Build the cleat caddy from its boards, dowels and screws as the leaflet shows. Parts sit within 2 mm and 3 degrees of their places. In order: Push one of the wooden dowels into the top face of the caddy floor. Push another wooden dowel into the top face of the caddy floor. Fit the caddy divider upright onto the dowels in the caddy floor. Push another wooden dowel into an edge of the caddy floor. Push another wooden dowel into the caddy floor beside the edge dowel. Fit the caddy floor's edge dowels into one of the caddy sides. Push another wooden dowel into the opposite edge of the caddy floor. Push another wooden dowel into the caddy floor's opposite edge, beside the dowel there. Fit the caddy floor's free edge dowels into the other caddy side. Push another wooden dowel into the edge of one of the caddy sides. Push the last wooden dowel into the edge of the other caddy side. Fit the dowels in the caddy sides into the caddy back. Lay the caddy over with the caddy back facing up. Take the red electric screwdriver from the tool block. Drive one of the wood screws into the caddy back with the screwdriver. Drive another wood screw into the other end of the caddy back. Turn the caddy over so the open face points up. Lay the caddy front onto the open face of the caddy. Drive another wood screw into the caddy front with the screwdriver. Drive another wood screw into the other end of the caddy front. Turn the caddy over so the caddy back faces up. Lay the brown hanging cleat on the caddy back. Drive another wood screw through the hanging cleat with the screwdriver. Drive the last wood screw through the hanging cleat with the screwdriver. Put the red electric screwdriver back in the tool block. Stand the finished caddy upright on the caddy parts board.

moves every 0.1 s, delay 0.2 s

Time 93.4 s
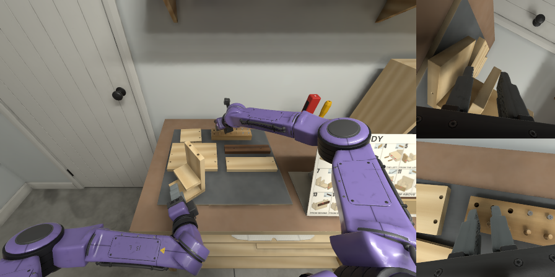C543 R516635415478577560594500534019e579569319 L471635327474537589457413523036e400603274 E485543

L488505504475508463500
L489504506475508463500
L490502507474509464500
L491501508473510464500e471484462
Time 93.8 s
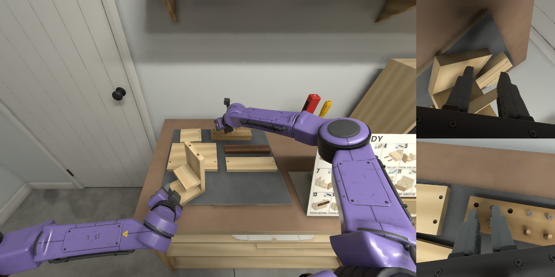C543 R516635415478577560594500534019e579569319 L466638328500566575430446547036e384593263 E485543

L492499509473510466500e479490470
L493498510475509467500
L493497510476508470500
L494497510476508472500
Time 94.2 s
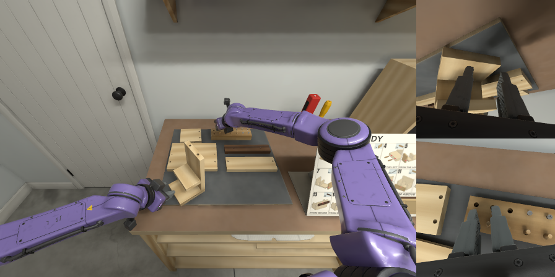C543 R516635415478577560594500534019e579568319 L464639330534579551424492564036e376589253 E485543

L495497510475508473500
L497496510474509473500e511515514
L498496510471509472500e517519521
L500494510469509470500e524523528
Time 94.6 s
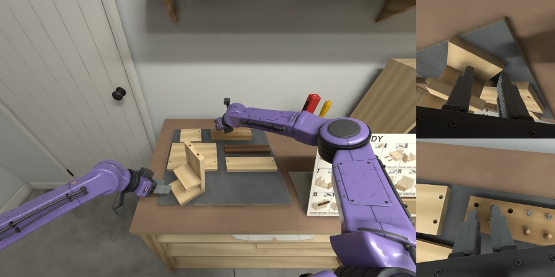C543 R516635415478577560594500534019e579568319 L461638334564574522435537566036e377590254 E485543

L501492511467509470500e530521533
L503491512466508470500e537520538
L504490513465508471500e545519541
L506490514466506472500
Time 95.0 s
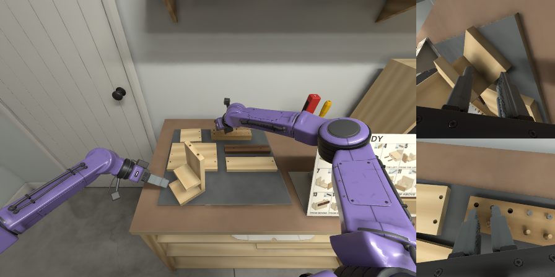C543 R516635415478577560594500534019e579568319 L461637337585553492458575551036e386597263 E485543

L508490514467505474500
L511491514470504477500
L514492515473503480500
L519494513479502485500
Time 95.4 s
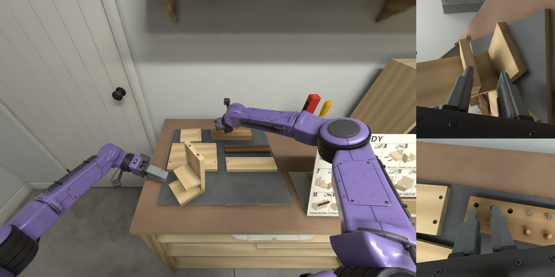C543 R516635414478577560594500534019e579568319 L463634341594523474483596524036e402602276 E485543

L524496508486501491500
L526498502
L526499497496500498500
L521500495
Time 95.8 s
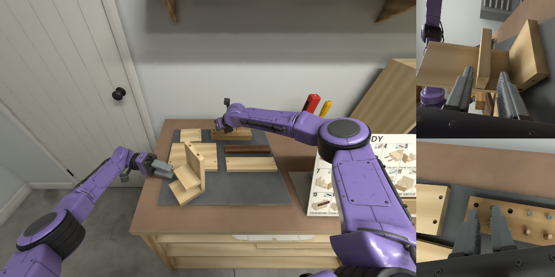C543 R516635414478577560594500534019e579568319 L470632344595501468499600501036e417605282 E485543

L513500496
hold
hold
hold
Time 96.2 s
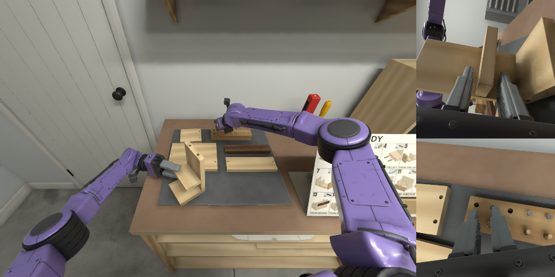C543 R516635415478577560594500534019e579569319 L475632343595500469500600500036e416606281 E485543

hold
L509499497
L516499495
L519499493
L515500494
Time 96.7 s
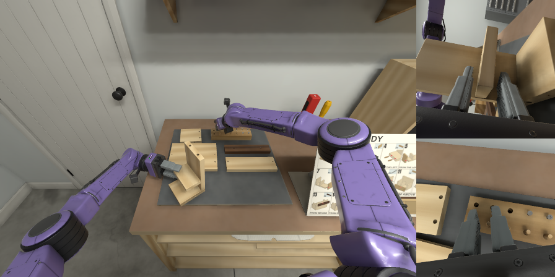C543 R516635415478577560594500534019e579569319 L477632343595500469500600500036e415606281 E485543

L509500497
L505500498500500501500
hold
hold
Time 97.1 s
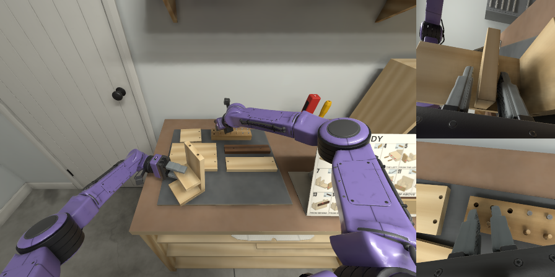C543 R516635415478577560594500534019e579569319 L481632341595500469500600500036e413606280 E485543

hold
hold
L500500500500500500464
hold
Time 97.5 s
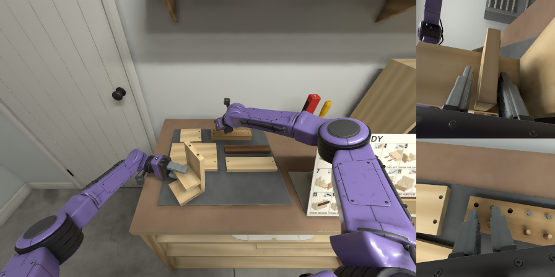C543 R516635415478577560594500534019e579569319 L482632341595501469499600500036e413606280 E485543

hold
hold
hold
hold
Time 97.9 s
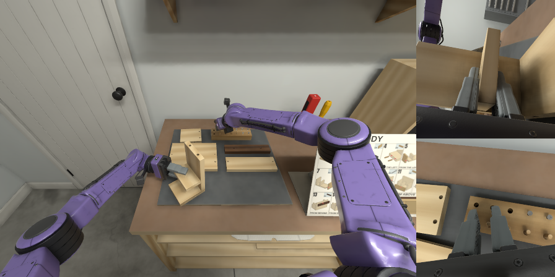C543 R516635415478577560594500534019e579569319 L482632341595500469500600500022e413606280 E485543

R501508500
R501515500
R501519500500500499500
R500516500
R500510500
hold
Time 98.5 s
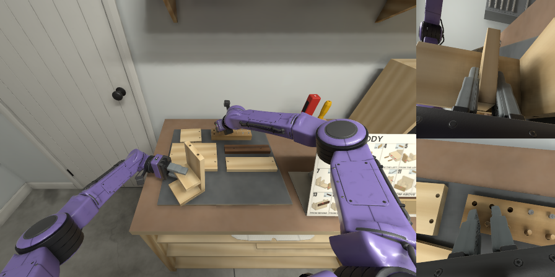C543 R516639415478577560594500534019e578570320 L482632341595500469500600500022e413606280 E485543

hold
hold
R500500499500500500481
hold
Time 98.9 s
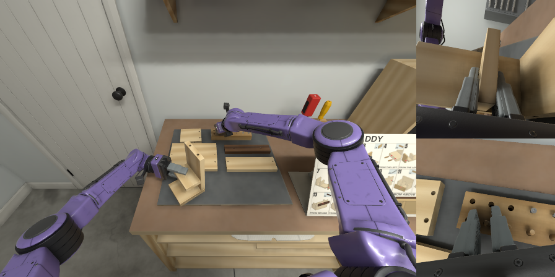C543 R516641415479577560594499534019e578571320 L482632341595500469500600500022e413606280 E485543

hold
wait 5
R500497500
R500487500
R499473498500499500500
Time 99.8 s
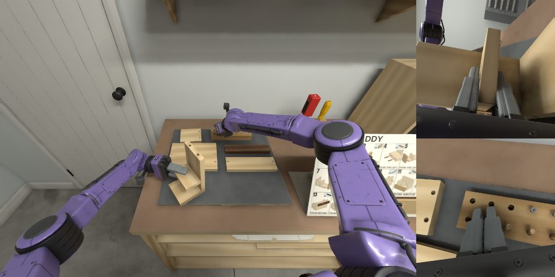C543 R516641415479577560594499534006e578571320 L482632341595500469500600500022e413606280 E485543

R495457489500497500500e514482493
R488446477500494500500e519477490
R482441464500492500500
R477441455500489500500
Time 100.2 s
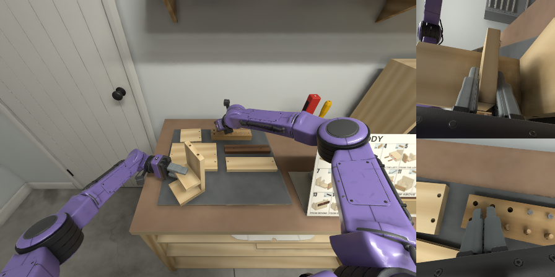C543 R515633413477577560593499536006e581566318 L482632341595500468500600500022e413606280 E485543

R474444449500487500500
R473448445499486500500
R471451442499486500500e516479485
R470454439499486499500e513481486
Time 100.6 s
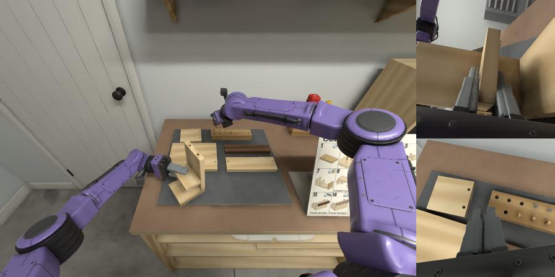C543 R508614399471576558589499546006e588557313 L482632341595500469500600500022e413606280 E485543

R469457437499486499500e510483488
R468460435499486499500
R468464434499485500500
R468469434499484500500
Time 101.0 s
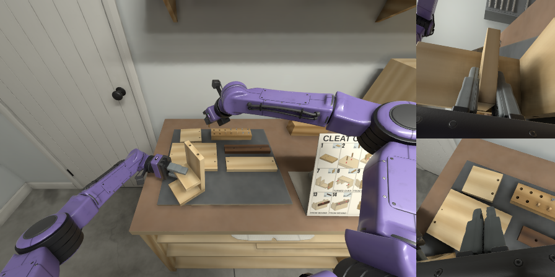C543 R499599381463577552581499559006e592551309 L482632341595500468500600500022e413606280 E485543

R469478437500484500500
R472488443499485500500
R479501456499489500500
R486509470499493500500e498502502
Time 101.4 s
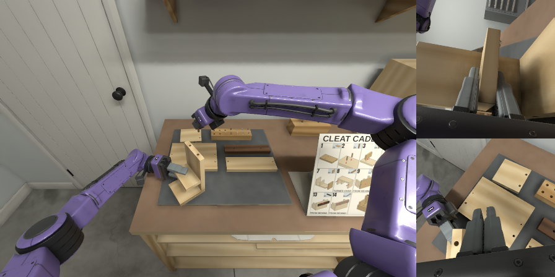C543 R489590360455577545570499572006e592546306 L482632341595500469500600500022e413606280 E485543

R492511483
hold
hold
hold
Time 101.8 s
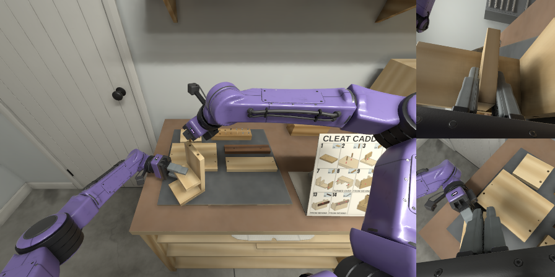C543 R484592351452577541564499577006e592546307 L482632341595500469500600500022e413606280 E485543

hold
R500502500
R501505501
R501507500501500500500
R501509500
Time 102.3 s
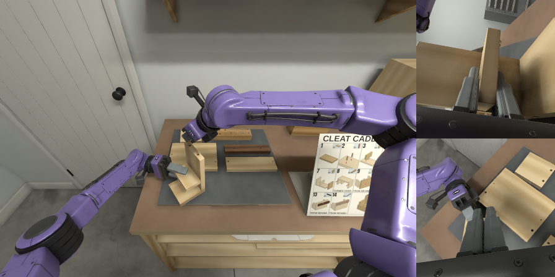C543 R484593350451577541564500577006e592546307 L482632341595500469500600500022e413606280 E485543

R500509500
R500509500
R500507500
hold
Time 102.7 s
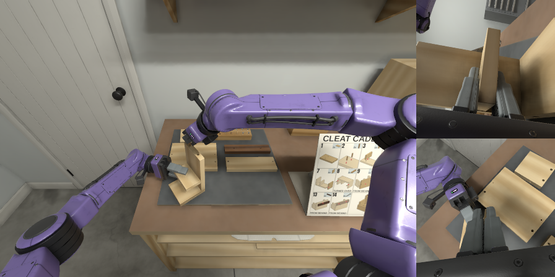C543 R484595351451577542564499577006e592547307 L482632341595500469500600500022e413606280 E485543

hold
hold
R500502500500500499510 L500499500500500500500
R500499499500500500500
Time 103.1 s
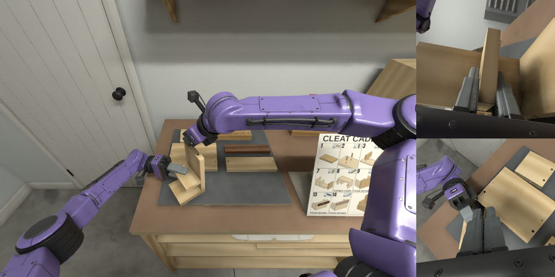C543 R484596351451576542564499577006e592547307 L482632341595500469500600500022e413606280 E485543

R500495500
R500489500
R500488500
R500489500
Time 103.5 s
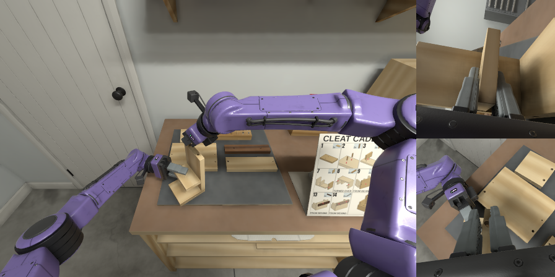C543 R484595351451577542564499577016e592547307 L482632341595500469500600500022e413606280 E485543

R499492499
hold
hold
R500499500
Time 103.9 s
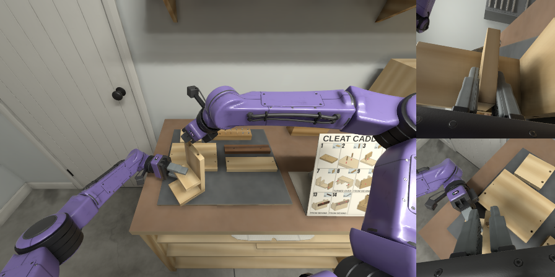C543 R484592351451576542564499577016e592546306 L482632341595500469500600500022e413606280 E485543

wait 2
R500500500500500500484
hold
L500500500
hold
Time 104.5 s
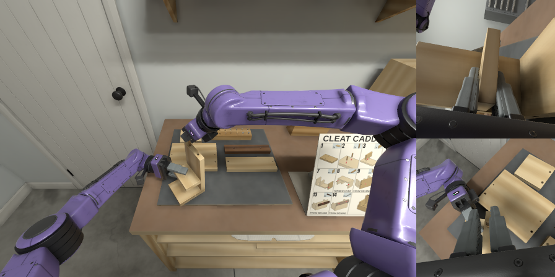C543 R483592351451576542564499577000e592546306 L482632341595500469499600500022e413606280 E485543

R500502499
R500507499
R500512499
R501515500
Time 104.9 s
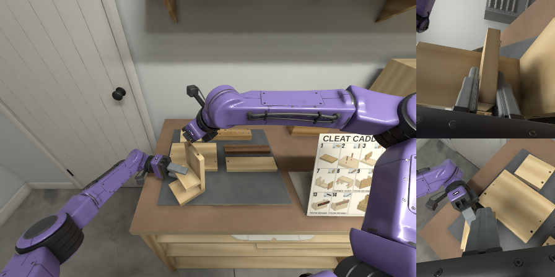C543 R483592351451576542564499577000e592546307 L481632341595500469500600500022e413606280 E485543

R501519500
R501521500
R501522500
R501523500
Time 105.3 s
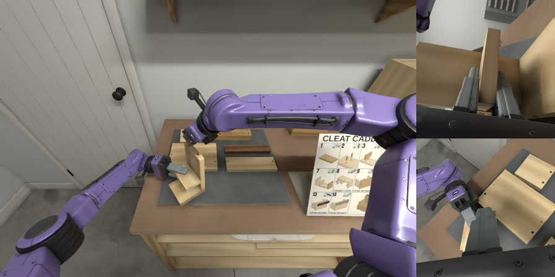C543 R483594351450575543564499577000e592547307 L481632341595500469500600500022e414606280 E485543

R501522500
R501521500
hold
hold
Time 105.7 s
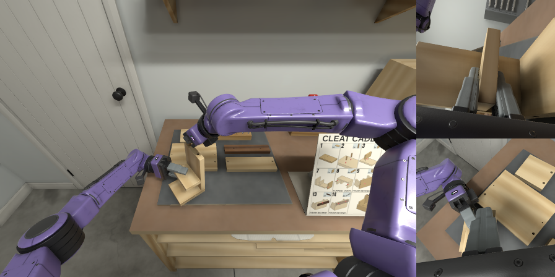C543 R483596351449574544564498577000e593547308 L481632342595500469500600500022e414606281 E485543

hold
R501520500
R501521500
R501522500
hold
R501522500
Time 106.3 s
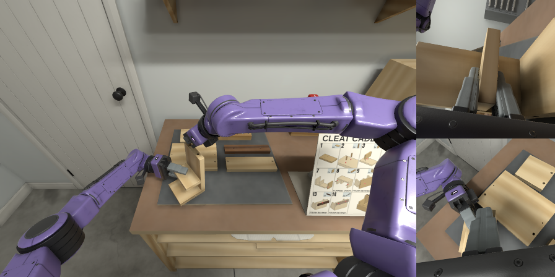C543 R483596351449574544564498577000e593548308 L481632342595500469500600500022e414606281 E485543

hold
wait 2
R501507500496500497519e496502503
R502494503e497498501
R508478518497503498500e499496498
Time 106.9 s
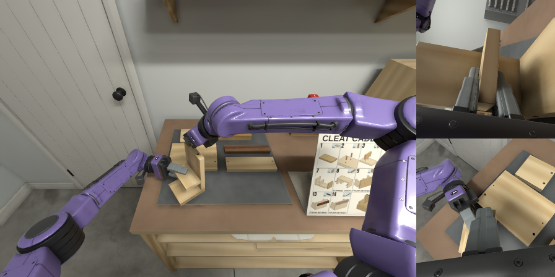C543 R483596351449574544564498577000e593548308 L481632342595500469500600500022e414606281 E485543

R518469532498507499500e503494496
R530484548498512498500e504500498
R537503560498515498500e503507502
R540521566498516498500
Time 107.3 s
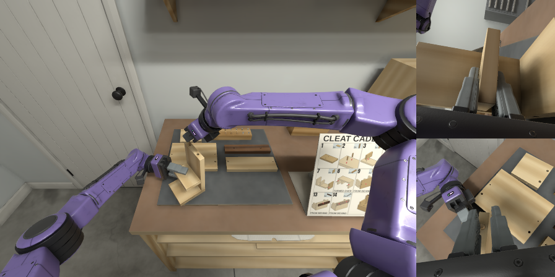C543 R487592356453577543567500574019e593547307 L482632341595500469500600500022e413606280 E485543

R541531567498516499500
R541537565498516499500
R540542564498515499500
R539545562499515499500
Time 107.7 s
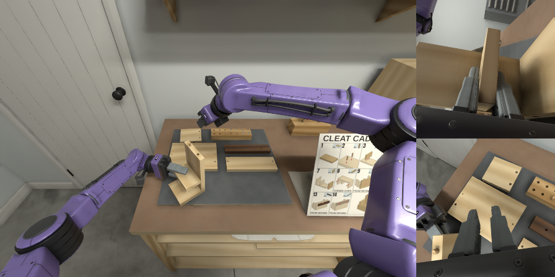C543 R501599379463579548580501560019e593551308 L481631341595500469500600500022e413606280 E485543

R538548560499514498500e488523515
R537551558499514498500
R534553554499514499500
R530553548499513499500
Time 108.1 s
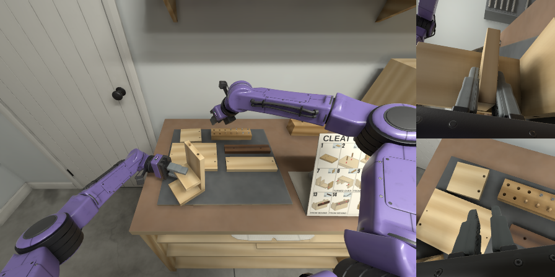C543 R512611396471581551587501549019e589558313 L482632341595500469500600500022e413606280 E485543

R525550540499511499500
R519544529500507499500
R512536519
R506523510501502500500
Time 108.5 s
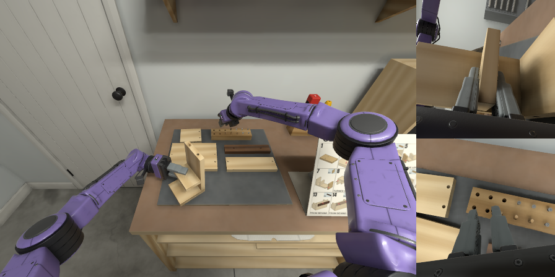C543 R521628411479582553593500537019e582565318 L482632341595500469500600500022e413606280 E485543

R503512504
hold
hold
hold
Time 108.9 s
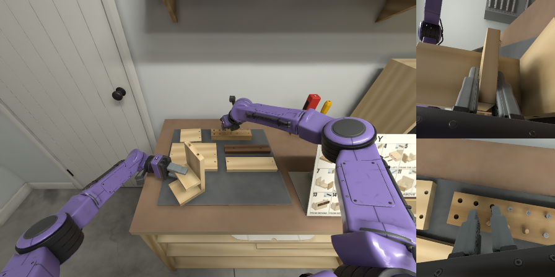C543 R524635415480582554594500534019e581568319 L481632341595500469500600500022e413606280 E485543

hold
R500509500
R499516500e498510502
R499520500
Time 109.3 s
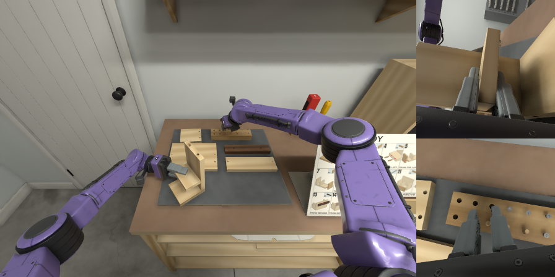C543 R524636415480582554594500534019e581568319 L481632341595500469500600500022e413606280 E485543

R499516500
R500510500
hold
hold
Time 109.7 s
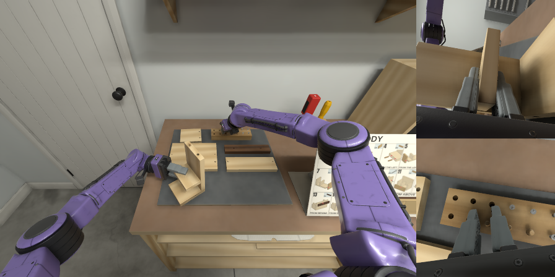C543 R523641415481582554594500534019e580571319 L481632341595500469500600500022e413606280 E485543

hold
hold
R500500500500500500481
hold
hold
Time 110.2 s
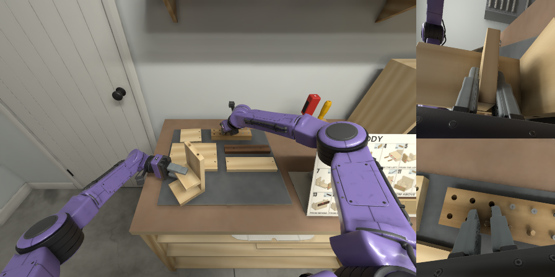C543 R523642415480582554594500534014e580571319 L481632341595500469500600500022e413606280 E485543

hold
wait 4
R500492499
R500478500
R497462492499498501500
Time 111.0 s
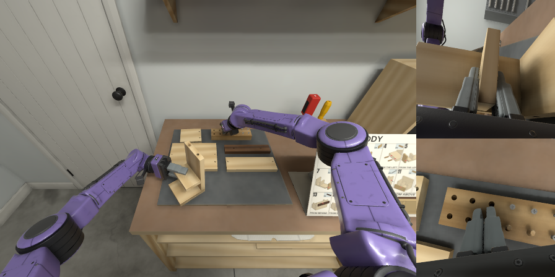C543 R523642415481582554594500534006e580571319 L481632341595500469500600500022e413606280 E485543

R490448478497495502500
R483442461495490503500e526476486
R477441449494486504500
R474443441494482505500
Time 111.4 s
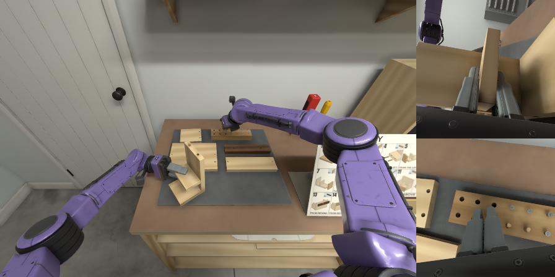C543 R522630411478582553593502537006e584564317 L481632341595500469500600500022e413606280 E485543

R471446436495480505500
R470450432496478504500
R469453430497477503500
R469456428498476502500e518490485
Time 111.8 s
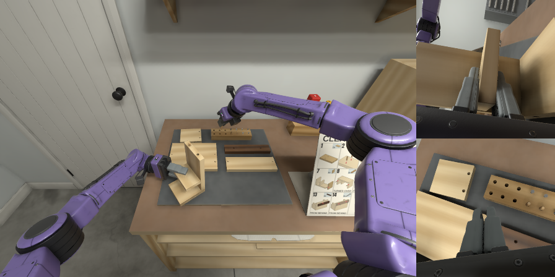C543 R513612393465583543585508553006e594558311 L481632341595500469500600500022e413606280 E485543

R469459427500476501500e515492487
R469463425502474500500
R468467424504472499500
R469474426506471498500
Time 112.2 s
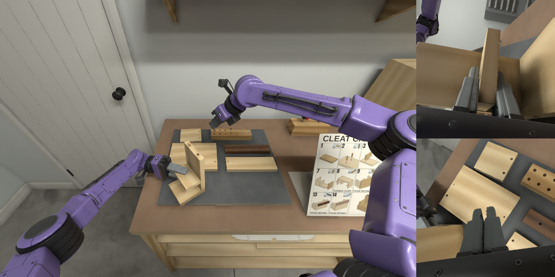C543 R502597368453583531566510574006e599555306 L481632341595500469500600500022e413606280 E485543

R471483431507472497500
R477494442507477497500
R483506458505484497500
R489511473
